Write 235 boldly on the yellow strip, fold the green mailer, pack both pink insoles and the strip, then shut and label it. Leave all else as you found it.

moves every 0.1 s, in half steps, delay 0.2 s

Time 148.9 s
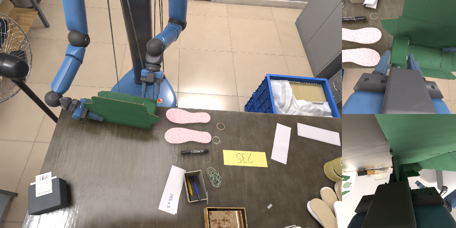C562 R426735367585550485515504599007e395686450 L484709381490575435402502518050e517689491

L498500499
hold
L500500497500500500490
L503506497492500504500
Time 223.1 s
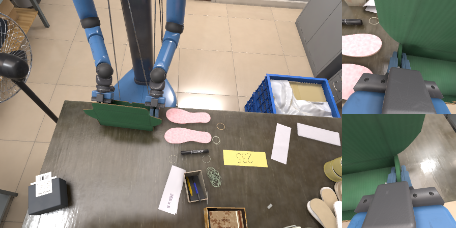C562 R423736368489564424401497512015e401691486 L489734360492560420401502512012e513691483

hold
L494536498503498500508
L493532499503498500508
L494526498500498500508
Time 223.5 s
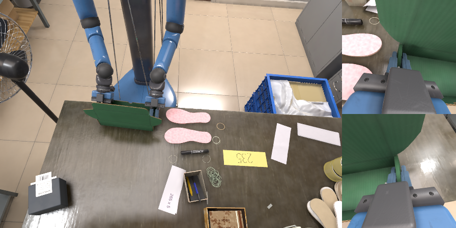C562 R423736368489564424401497512015e401691486 L489734360492560420401502511014e513691483

hold
hold
hold
L497524497
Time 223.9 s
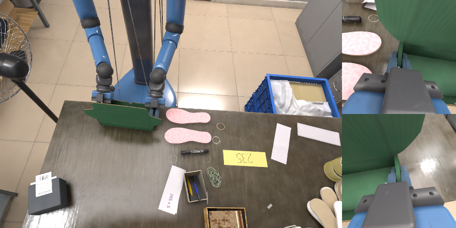C562 R423736368489564424401497512015e401691486 L489735360492561421401501511015e513691483

L498524496
L501524496
hold
L503526497
L504526495
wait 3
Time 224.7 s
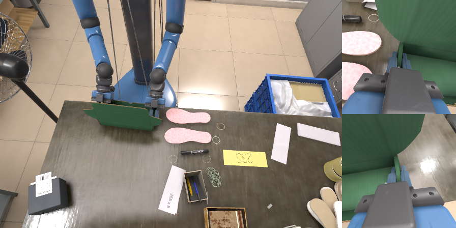C562 R423736368489564424401497513015e401691486 L489735360492561421401501510014e513691483

L504526495497500497490
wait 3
L504526495498500499493
L504524495498500499494
L504524495498500499494
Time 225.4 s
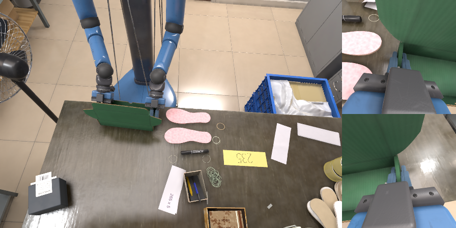C562 R423736368489564424401497513015e401691486 L489735360492561421401501511012e513691483

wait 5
R498518496494502500490 L498516496498502499510
L495506496498504499500
L493500496
R498518496495502503500 L493492496
L494490495
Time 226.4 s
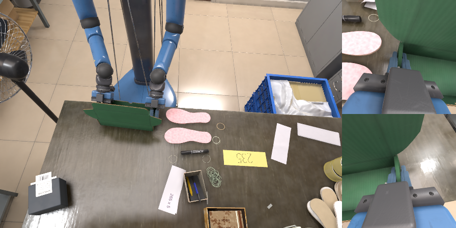C562 R423736368489564424401498512014e401691486 L489735360492562422401501511013e513691483

L498494493
L499496486497502500497
L500498482
L500500482500500500509
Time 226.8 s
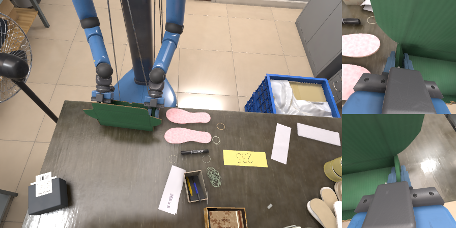C562 R423736368489564424401498512013e401691486 L488734360491561421401502513023e513691483

L497502485
L499504489
hold
hold
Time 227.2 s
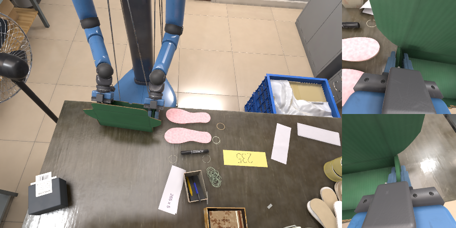C562 R423736368488564424401498514013e401691486 L487733357491560421401502513022e512691480

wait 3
L500504497500500500490
L500504497500500500490
L501504496501500498490
hold
L497504497500498500493
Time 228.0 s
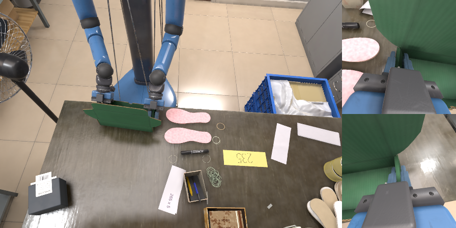C562 R423736368489564424401498513013e401691486 L487733357490560421401502513022e512691480

L495504496500498500493
L494504498500500500493
L494504498500500500494
L495504496500498500494
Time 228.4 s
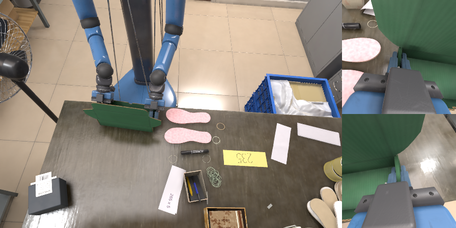C562 R423736368489564424401498513013e401691486 L488733357491560421401502513012e512691480

L497502497500498500494
hold
hold
L497500497
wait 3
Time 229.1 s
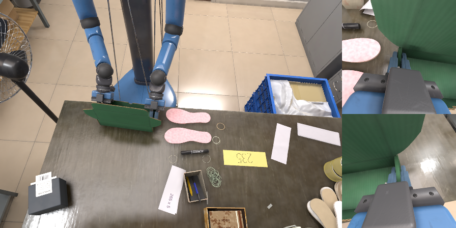C562 R423736368489564424401498513013e401691486 L488733357491560421401502514012e512691480

L498510496
L498520496
L500530497
L501540496
hold
L503542497
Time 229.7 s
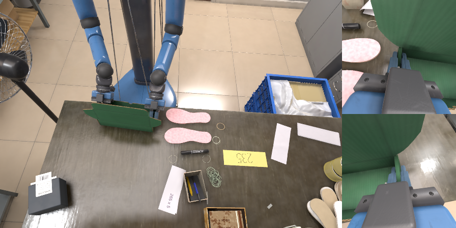C562 R423736368489564424401498513013e401691486 L488733357490560421401502514012e512691480

hold
hold
hold
L501542496503498500508
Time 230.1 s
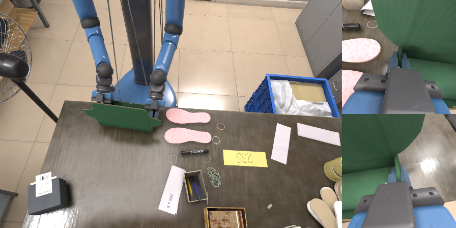C562 R423736368489564424401498513013e401691486 L488733357490560420401502514012e512691480

hold
hold
hold
hold
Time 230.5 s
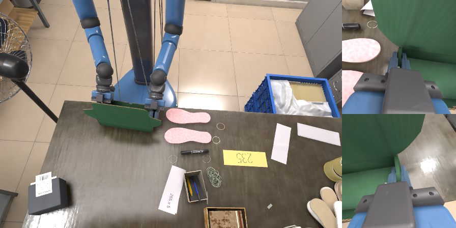C562 R423736368489564424401498513013e401691486 L488733357490560420401502514012e512691480

L501534496503498500508
hold
L501526496501498498508
hold
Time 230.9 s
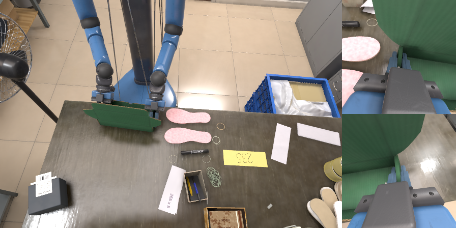C562 R423736368489564424401498513013e401691486 L488735357490560421401501513014e512691480

hold
R497518497495500503533 L501522496498500499532
hold
hold
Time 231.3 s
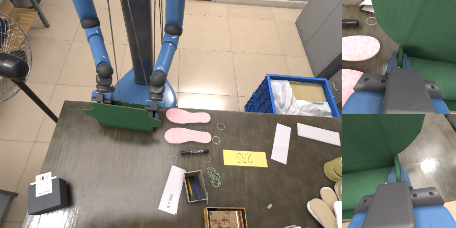C562 R423736368489564424401498513013e401691486 L488736357491561421401502513014e512691479

hold
hold
hold
hold
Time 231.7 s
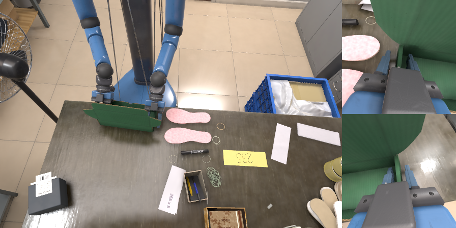C562 R423736368489564424401498513040e401691486 L488736357491562422401502513046e512691479

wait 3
R498516496 L501514496
R498496496495504503500 L498498496
R502472501 L497474500494502500500
R506444524 L500446521494502500500
R503426549 L505430549497500500500
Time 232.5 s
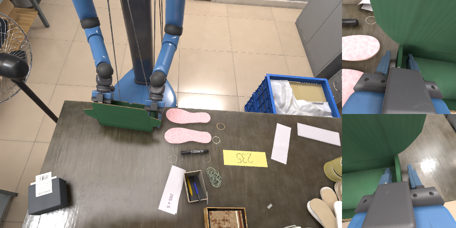C562 R423736368488564424401497513046e401691486 L488736357491562422401502513046e512691479

R480416554500500500500 L513434568503488505500
R454414542507500498500 L520446569512474510500
R420426514513498498500 L524476552520460517500
R398438487516496500500 L524504536524450521500
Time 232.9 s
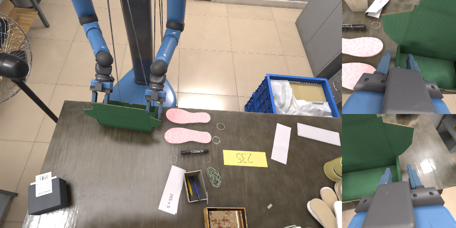C562 R422721376487563423401497514046e397690494 L489723366491562422401500511046e515690489

R389442476517496499500 L525514529527446523500
R389440476517496499500 L527514530527446523500
R389440479517496499500 L524512534529446522500
R391440480517496499500 L521512537529446522500
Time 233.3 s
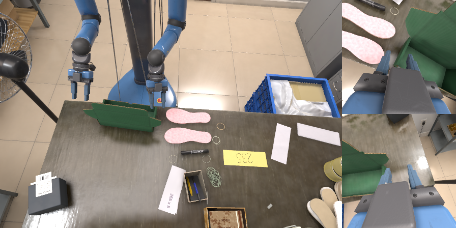C562 R402706376490571430401497511046e402690492 L495720376506574433404486476046e516690490

R401446484516496500500 L521512537527446523500
R415456486513496500500 L521512534527446523500
R437466488510498501500 L520510535529448522500
R457476492507500501500 L519510537529448522500
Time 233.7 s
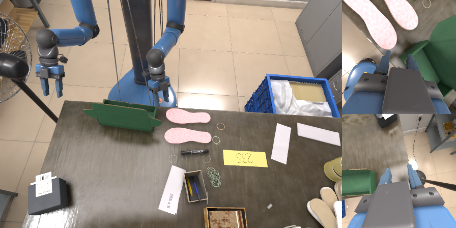C562 R379693372493579439400497507046e401691472 L500723384515588455425480437046e514691484

R480488496503500500500 L519510537527448520500
L517508536527448520500
R500498500 L514506530523454519500
L511506525520462517500
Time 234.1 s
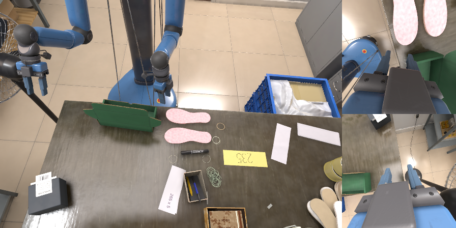C562 R369688370494582443400497506046e396689462 L504725391512597480460487410046e512691478

L507506519512472513500
L504502511505482510500
L503500505502490504500
hold
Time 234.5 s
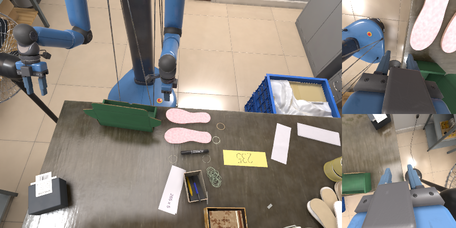C562 R369688370494582443400497506046e396689462 L506726397503600497489497401046e511691475

hold
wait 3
L499500502
hold
hold
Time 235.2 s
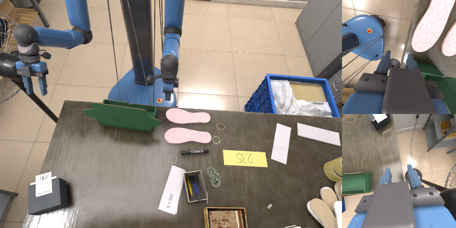C562 R369688370494582443400497506046e396689462 L507726398501600498494498400046e511691475

hold
B502503500
B508513500
B516525500
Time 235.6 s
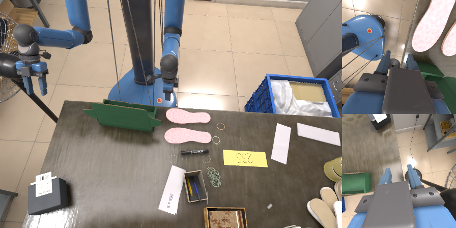C562 R369688370494582443400497506046e396689462 L506726398501600498493498400046e511691475

B523537500
L508506494 B527544500
B529547499
B528544499
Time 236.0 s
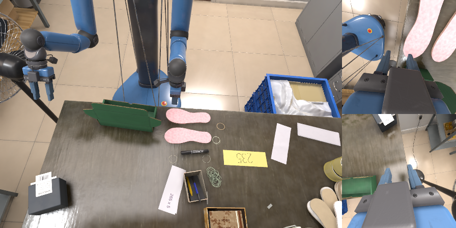C562 R380688362494582443400497506046e405689455 L518726390502600497493497400046e520691469

B524538500
L495496503 B517527500
R493500505 B509515500
hold
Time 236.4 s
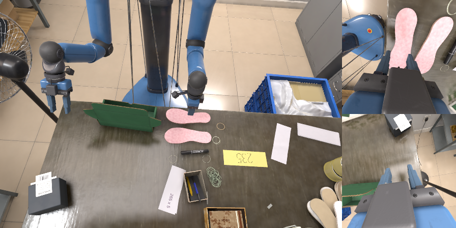C562 R399688349493582443400496506046e424689442 L536727376501600498493498400046e539691455

hold
hold
hold
hold
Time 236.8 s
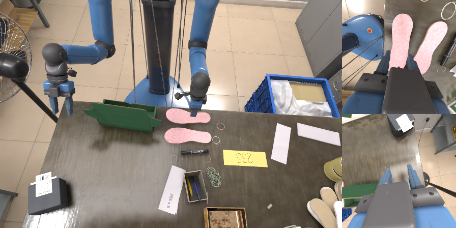C562 R400688348494582443400497506046e428689439 L538726376501600498493498400046e543691453

hold
hold
hold
hold
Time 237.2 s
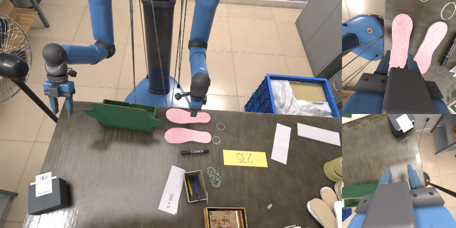C562 R401688347494582443400497506046e428689440 L538726375501600498493498400046e543691453

hold
L503516497502500501540
L502532494502498501540
L501538493502498501540
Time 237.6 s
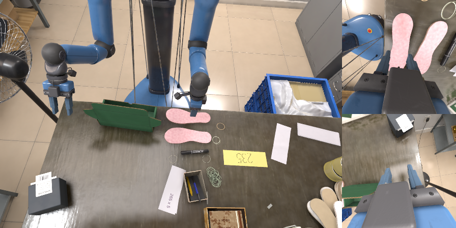C562 R400688348494582443400497506046e428689440 L538727375501600498493498400046e543691453

L501538496503498500540
L501538496502500501540
L501538496502500501540
L500534497500500500540
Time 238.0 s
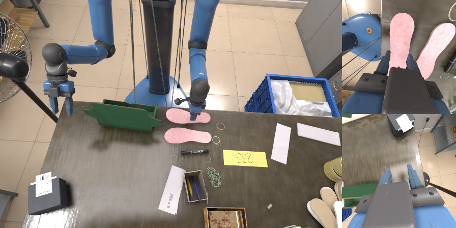C562 R400688348494582443400497506046e428689440 L538735374500600500495500400046e543691453

L500530500
L499518502
hold
hold
